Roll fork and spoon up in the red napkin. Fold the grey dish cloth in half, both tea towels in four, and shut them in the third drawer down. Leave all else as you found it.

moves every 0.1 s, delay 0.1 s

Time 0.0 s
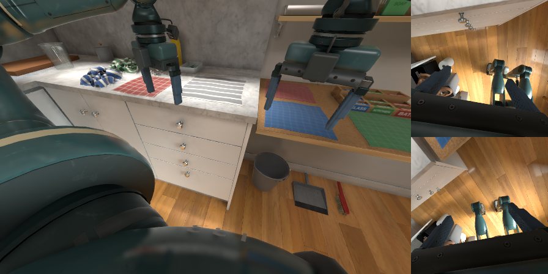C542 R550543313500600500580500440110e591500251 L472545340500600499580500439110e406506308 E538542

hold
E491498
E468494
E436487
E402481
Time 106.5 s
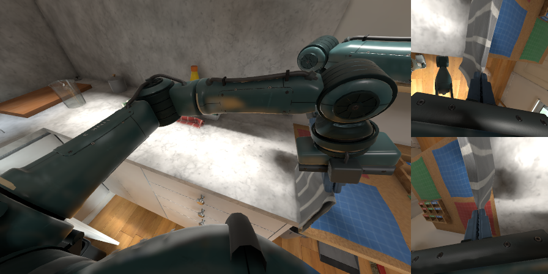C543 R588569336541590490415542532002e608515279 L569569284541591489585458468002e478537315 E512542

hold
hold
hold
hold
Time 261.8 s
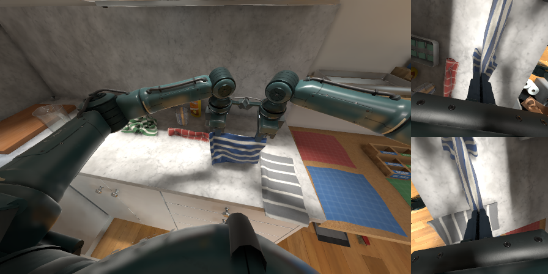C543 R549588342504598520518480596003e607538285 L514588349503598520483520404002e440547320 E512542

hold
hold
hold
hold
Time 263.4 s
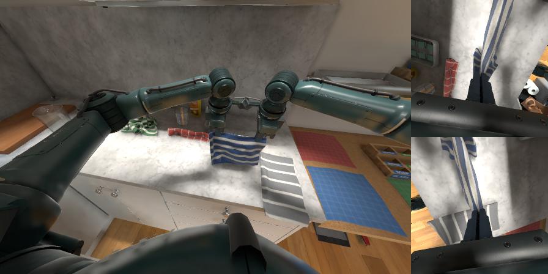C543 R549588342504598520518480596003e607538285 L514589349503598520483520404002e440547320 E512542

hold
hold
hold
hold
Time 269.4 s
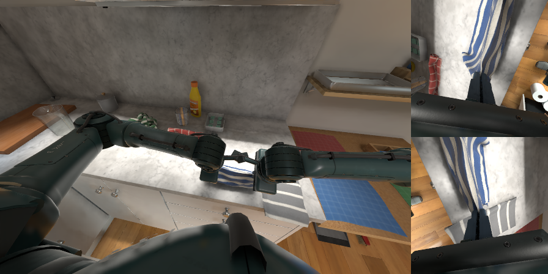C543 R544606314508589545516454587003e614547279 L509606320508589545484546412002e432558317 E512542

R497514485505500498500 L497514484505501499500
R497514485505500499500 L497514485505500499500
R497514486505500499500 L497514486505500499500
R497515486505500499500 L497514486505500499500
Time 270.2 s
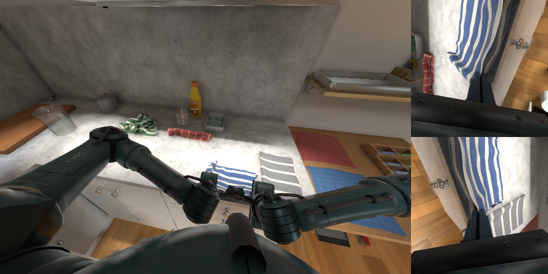C543 R542618302511581557515442580003e610559279 L507618308511581558485559420002e435568314 E512542

R497513489504500499500 L497512490504500499500
R498512490504500499500 L498512490504500499500
R498512491504500499500 L498512491504500499500
R499512491504500499500 L498512491504500500500
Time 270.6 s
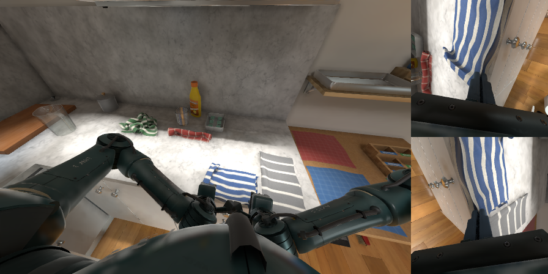C543 R541623297512577562514436576003e607564280 L506623304512577562486563424002e437573313 E512542

R498511492504500499500 L499511492504500500500
R499507495 L499507495
Le502499501
hold
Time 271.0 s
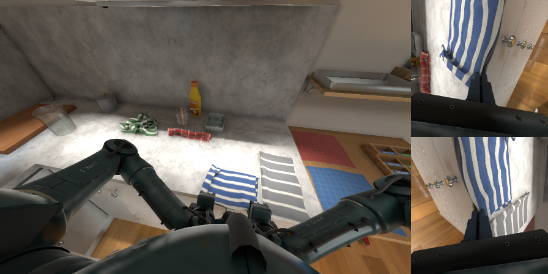C543 R540627295512574566513433573003e604569280 L505626301512575566486567427002e439577311 E512542

hold
hold
R500500500500500500523 L500500500500500499524
hold
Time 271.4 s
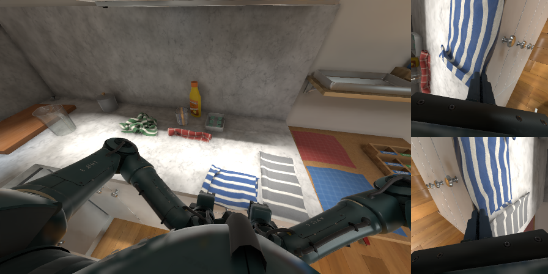C543 R540627295512574566513433573005e604569280 L505626301512575565486566427002e439576312 E512542

L500500500
hold
hold
hold
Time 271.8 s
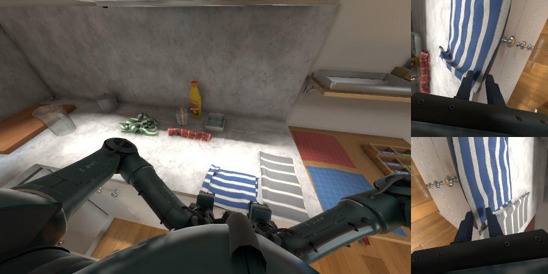C543 R540627295512574566513433573026e604569280 L505626301513575565487567427026e439576311 E512542

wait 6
R499498495497500501500 L498496492496500502500
R497496490493500502500 L497492485492500503500
R497494489491500502500 L497489484490500503500
R498492490491500502500 L497487489489499502500
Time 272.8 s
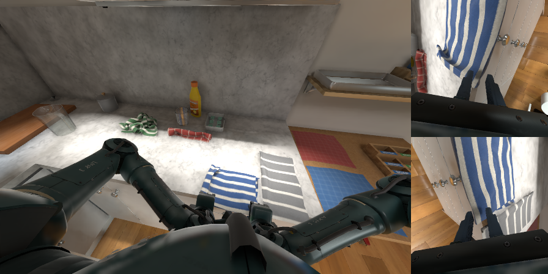C543 R540625291511580559515440578026e605568280 L504623297511581558485559421026e439577311 E512542

R498490493491500502500 L496482496490499502500
R498487496491500502500 L495477502491500502500e493478509
R499483500491500502500 L492473506491500502500e491463514
R500478503490500502500 L490470509491500502500e486456514
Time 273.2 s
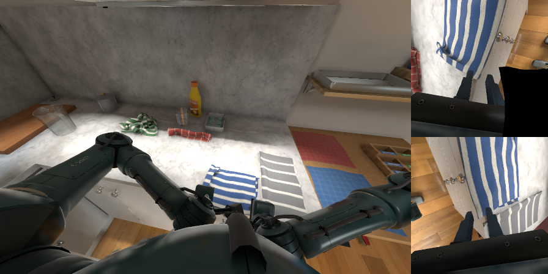C543 R539620290509587548516451586026e608564279 L502614297508588546483547413026e436568315 E512542

R499475505490500502500 L488472510492500502500e480463508
R499473506491500502500 L486476512494499501500
R499475508493500501500 L485479514
R499478511 L485480516501500500500
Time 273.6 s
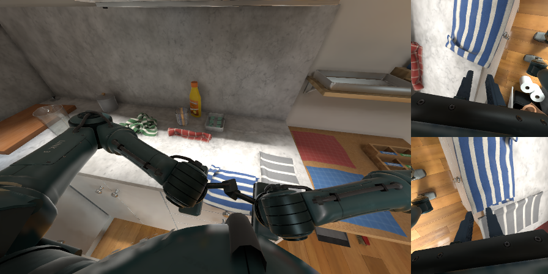C543 R539610292507593537517462591026e610558280 L497605301507592538483539409026e429558316 E512542

R498479514501500500500 L484481519503500500500
R498479516504500500500 L484482521504500499500
R497480517504500499500 L483482523504500499500
R496480520504500499500 L481481524504500500500
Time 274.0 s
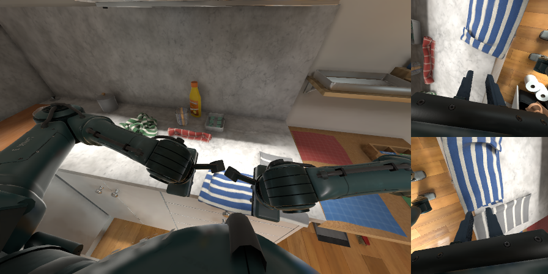C543 R538601298507592539517461590026e610552281 L490597309508590542483543411026e417551314 E512542

R496480522504500499500 L478482525503500500500
R495481523505500499500 L477484526503500499500
R494483524505500499500 L477486526503500499500
R494484526504500499500e491488507 L478486527504500499500
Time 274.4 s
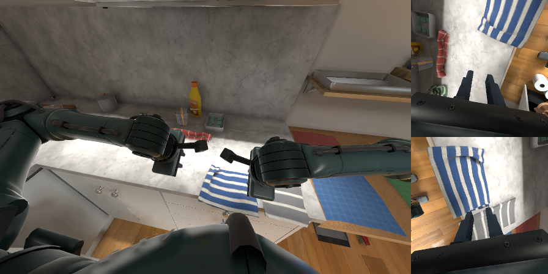C543 R536593307508589544516455588026e607547284 L481589319508588546484547413026e404546306 E512542

R494485527504500499500e491486507 L478488528504500499500
R494486527504500499500 L477489529503500500500
R493488526504500500500 L477491528503500500500
R493489526504500500500 L478492528503500499500
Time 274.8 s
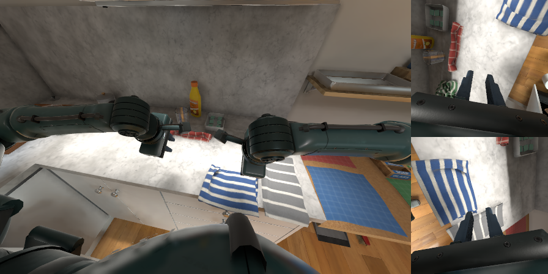C543 R532586320509586550516450585026e603541288 L470584333509586551484552416026e390542295 E512542

R493491527503500499500 L478494528503500499500
R493492527503500499500 L478495527503500500500
R493493526503500500500 L478496527
R493494525503500500500 L479496526502499500500
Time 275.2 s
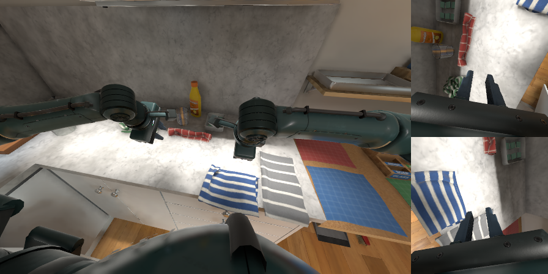C543 R529583330510584553515446583026e599539290 L461582343510584554484555418026e386542289 E512542

R493495526503500499500 L479497526503500499500
R494497524503500499500 L480498524503500499500
R496498515 L487500515
L496500506
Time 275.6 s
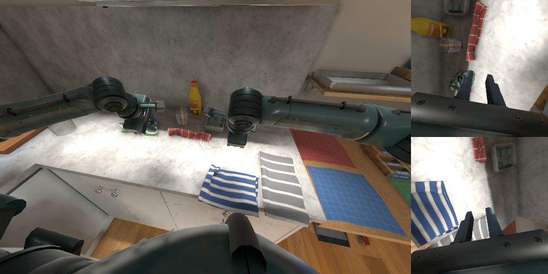C543 R526581340511582556515443581026e595539292 L453580353510582557485557420026e383542284 E512542

hold
R500500500501500500500
hold
hold
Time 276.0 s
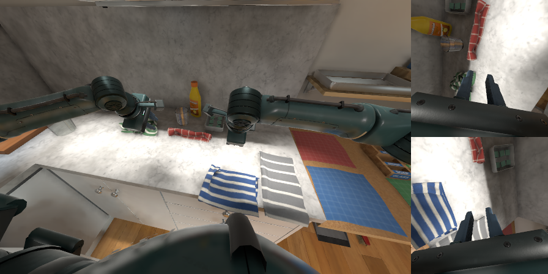C543 R526581340511582557515442580026e594538292 L452580354510582557485558420026e382542284 E512542

B500500501
B501502509
B503504523
B504507540
B506509554
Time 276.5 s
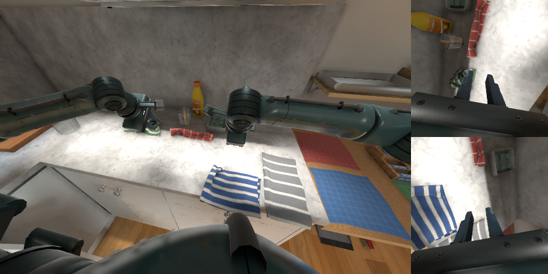C543 R526581340511582557515442580026e594539293 L452580354510582557485558420026e382542284 E512542

B507510564
B507511569
B507511569
L500500499 B506511565
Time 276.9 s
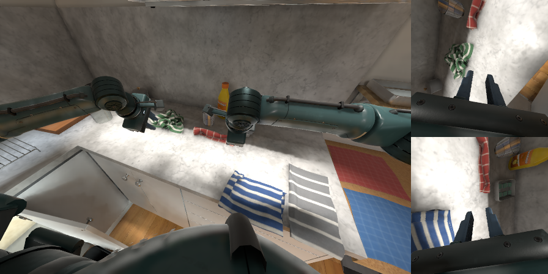C543 R526581340511582557515442580026e594539292 L452580354510582557485558420026e382542284 E512542

B506510557
B504507544
B503504528
B501502512
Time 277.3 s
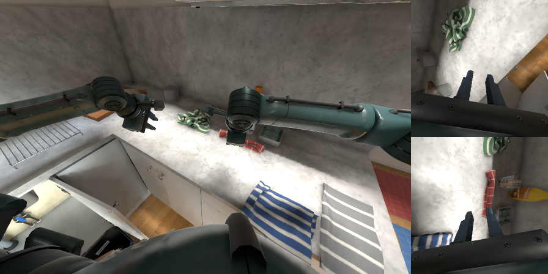C543 R526581340511582557515442580026e594539292 L453581354510582557485558420026e383542284 E512542

hold
hold
hold
hold
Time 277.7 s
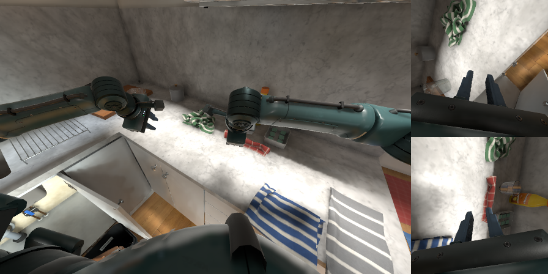C543 R526581340511582557515442580026e594539292 L453581354510582557485558420026e382542284 E512542

hold
R500502500 L500502500
R500507500e500507500 L500507500e500507500
R500514500e500514500 L500514500e500515500
R500521500e500521500 L500521500e500521500
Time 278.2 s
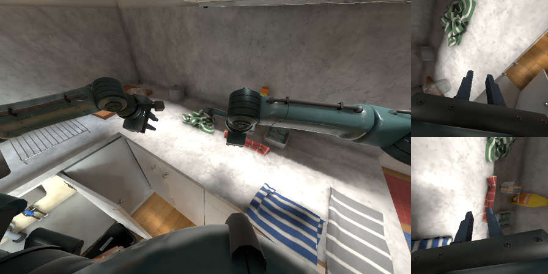C543 R526581340511582557515442580026e594539292 L453581354510582557485558420026e382542284 E512542

R500525500e500524500 L500526500e500522500
R500527500e500525500 L500527500e500524500
R500525500e500524500 L500524500e500524500
R500524500e500524500 L500524500e500524500
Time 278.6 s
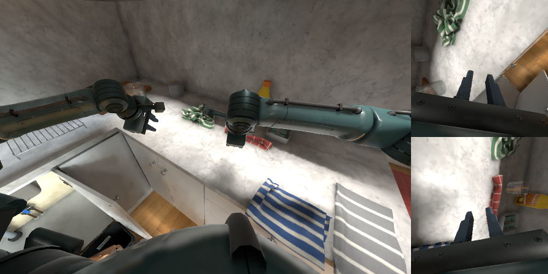C543 R526582340511582557515442580026e594539292 L453582354510582557485558420026e382542284 E512542

R500523500e500523500 L500522500e500523500
R500522500e500522500 L500522500e500522500
R500520500e500521500 L500520500e500521500
R500521500e500521500 L500522500e500521500
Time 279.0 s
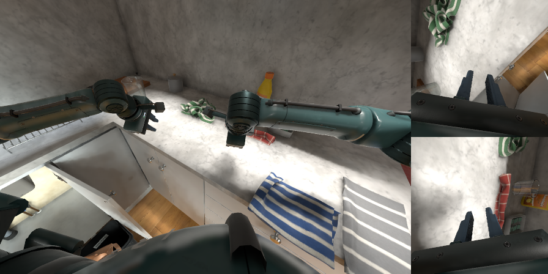C543 R526583340511582557515442580026e594539292 L453582354510582557485558420026e382543284 E512542

R500520500e500520500 L500520500e500521500
R500515500e500517500 L500515500e500519500
R500507500e500510500 L500507500e500511501
hold
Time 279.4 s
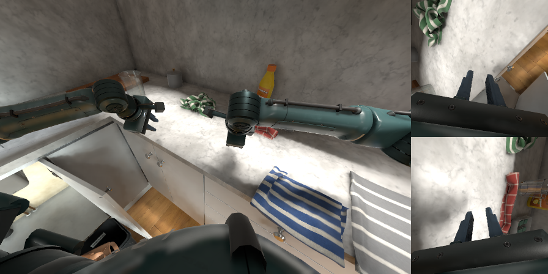C543 R526582340511582557515442580026e594539292 L453582354510582557485558420026e382543284 E512542

hold
hold
hold
R499501506501498500500 L500500507499497497504
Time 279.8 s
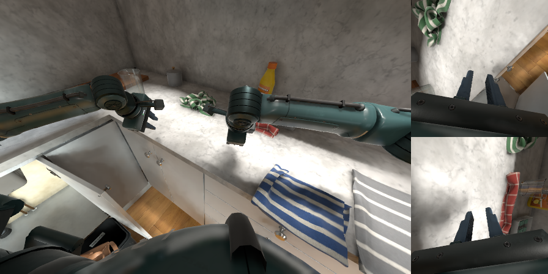C543 R526580340511582557515442580026e594538292 L453580354510582557485558420026e382542284 E512542

R498500512502496500500 L501498514499493494500
R498501515502495500500 L502498518499492492500
R498501515501494500500 L502498519499491492500
R498500516502494500500 L501498519499491492500
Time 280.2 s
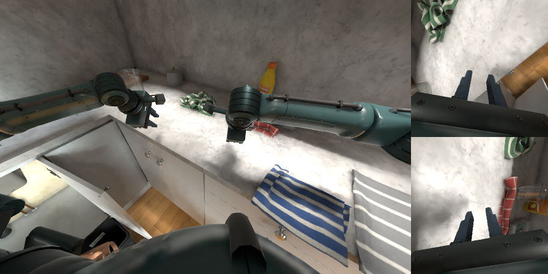C543 R525581344508581559511441580026e594539292 L453580358512582557495557418030e384542286 E512542

R497500517502494500500 L502499520498491491500
R497501518502494500500 L502499522498490490500
R496502519503493500500 L503499523498489490500
R496502520503492500500 L503498524499488490500
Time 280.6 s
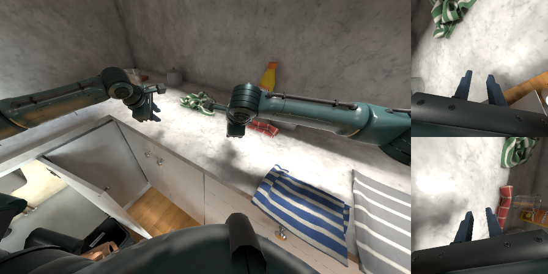C543 R524581351503579561504439579026e594539292 L454579367515581556514554417030e387543290 E512542

R496502520503492500500 L504499526499488490500
R496502521503492500500 L504500527498488489500
R496503522503492500500 L505500528498487488500
R495503522502493500500 L505499528498487488500
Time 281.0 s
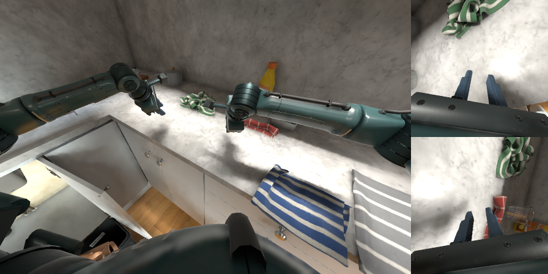C543 R522582360495577564495436576026e593541293 L455579378517580557537548421030e391544295 E512542

R495503522502493500500 L506499528498487488500
R495503521502494500500 L506501528498487488500
R495504521502494500500 L507503528497487488500
R495505520502494501500 L507506527497488489500
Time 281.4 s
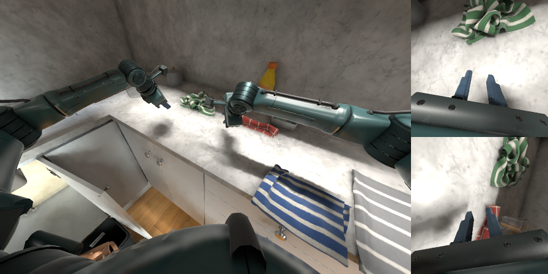C543 R519583370488575566487433573026e590543294 L457579392520579558562535430030e400547303 E512542

R496506520502494501500e493502503 L507508527497488489500e519502513
R496506519502494500500 L507509525497488490500
R495506518502495500500 L507509524498489490500
R495506516501495500500 L507512523498490491500
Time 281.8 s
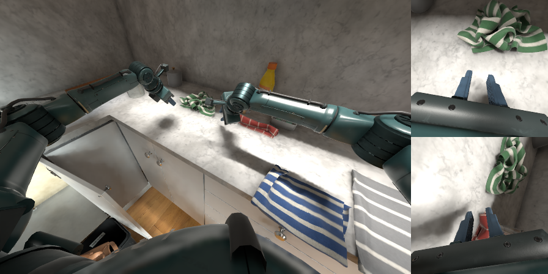C543 R518586378483573566481432571026e587544295 L460582402523578558577522440030e406548308 E512542

R496506515501495501500 L506512522498490491500
R496506514501496501500 L506512520498491492500
R496506513501496500500 L506511519498492492500
R496505513502496500500 L506510519498492492500
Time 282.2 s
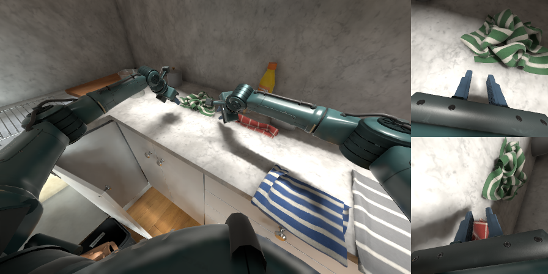C543 R515589385477572566477430568026e582547297 L463588412525577559587508452030e417552313 E512542

R497505512502497500500 L506510517498492493500
R499503507501498500500 L504507510
L501502503500498499500
R500500500 L499499500
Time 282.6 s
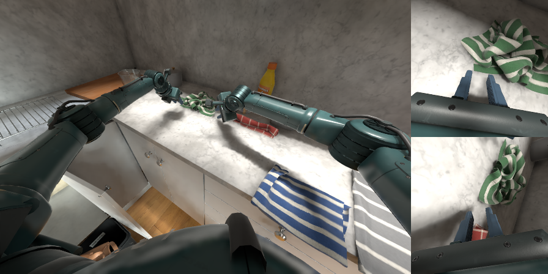C543 R514591389474571566474429566026e579548297 L465592418526577559592500460030e423553315 E512542

hold
hold
R498502501 L500501502
R497503502 L500501503
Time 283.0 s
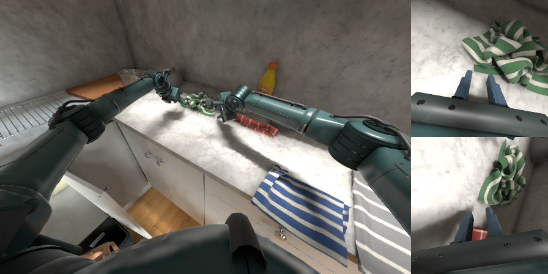C543 R514591389474571566474429566026e579548297 L465591418526576559592500460030e423553316 E512542

R497505503 L501501503
R497505503 L501501503
R496505504 L501501504
R496505505 L501502504
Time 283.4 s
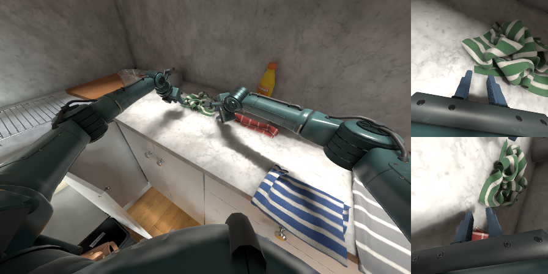C543 R513592390474571566474429566026e577549297 L465592419526576559592500460030e425553316 E512542

R496506505 L502503505
R496506506 L503503504
R496505507 L502503504
R497504508 L501503505
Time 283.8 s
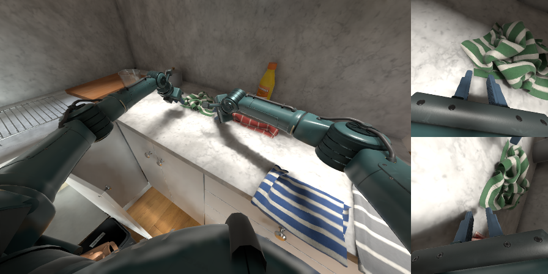C543 R511595392474571566474429566026e573551298 L466593421526577559592500460030e428553317 E512542

R497504509 L502504505
R498503510 L502504504
R497501510 L502505503
R497500509 L502505503
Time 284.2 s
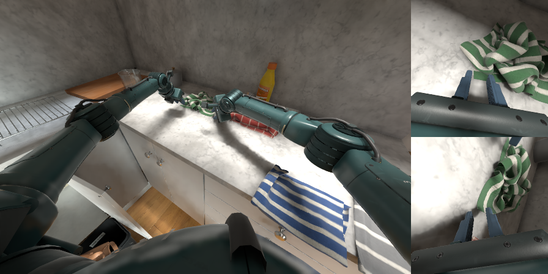C543 R510596396474571566474429566026e568552299 L466595423526576559592500460030e432553318 E512542

R497500508 L502504502
R497500507 L502504502
R497500507 L501504502
R498500506 L501504502
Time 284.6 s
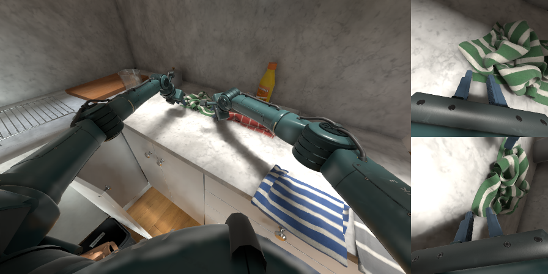C543 R508596400474571566474429565026e561552299 L467597424526577559592500460030e435553319 E512542

R497500506 L501503501
R498500505 L500503501
R498500503
L500501500
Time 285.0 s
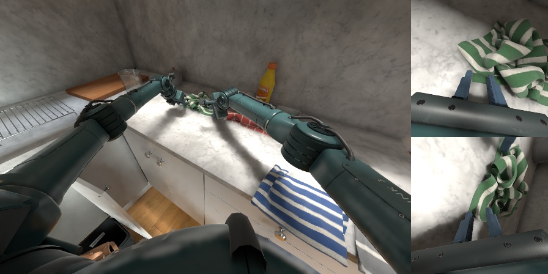C543 R507596402474571566474429566026e555551299 L468598425526576559592500460030e436553319 E512542

hold
hold
hold
L500501500
L500503500
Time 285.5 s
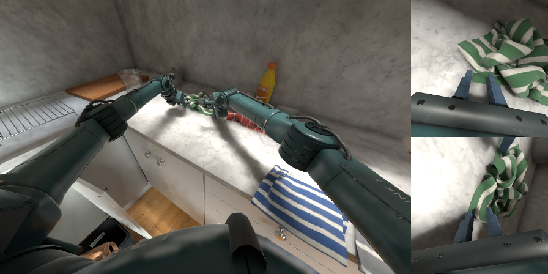C543 R507596402474571566474429565026e554551299 L468598425526576559592500460030e436553319 E512542

L500504500
L500504500
L500503500
L500504500
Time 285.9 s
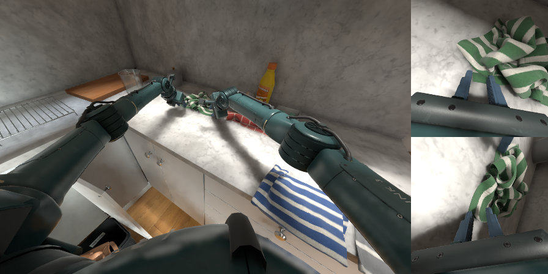C543 R507596402474571566474429565026e554551299 L468599425526576559592500460030e437554319 E512542

R500501500499500500500 L500505500
L500506500499501501500
hold
R500500501
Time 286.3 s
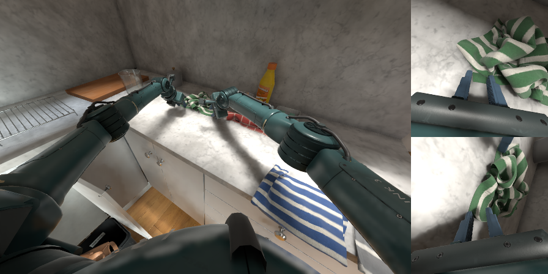C543 R507596402474571565474430566026e554551299 L468600425526576559592500460030e437554319 E512542

hold
hold
L500505500500500501494
hold
hold
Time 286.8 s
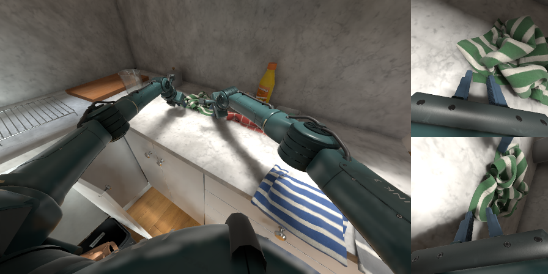C543 R507596402474571565474430566026e554551299 L468599425526576559591500460028e437554319 E512542

L499506500499500501494
hold
L498505500499499501494
hold
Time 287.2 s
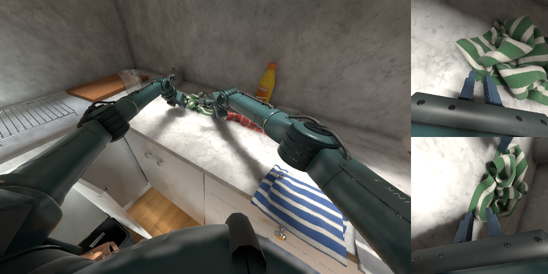C543 R507596402474571565474430566026e554551299 L468600425526576559591500459018e438554319 E512542

L498506500499500501496
hold
L498505500499500501497
hold
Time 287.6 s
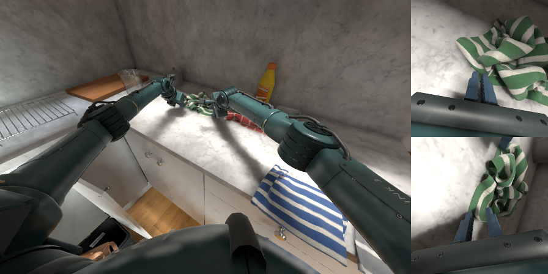C543 R507596402474571565474430566026e554551299 L468600425526576559591500460007e438554319 E512542

L499505499500500501497
hold
L499506500
L499506500499500500504
